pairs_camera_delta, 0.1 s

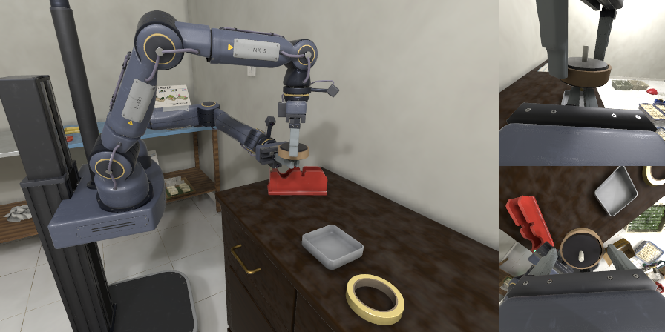R 118 -56 723, 0 93 37, -15 37 -92, 98. L 119 -8 743, 43 35 -83, -90 17 -39, 7. Base. Camera 457, 0 -92 -38

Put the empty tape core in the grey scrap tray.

R: position x=+0 y=+8 z=+3 rotation rx=+0.1 ry=+0.0 rz=-0.1 | L: position x=+0 y=+0 z=+0 grip=-7 | base forward=+0 left=+0 turn_left=+0.0
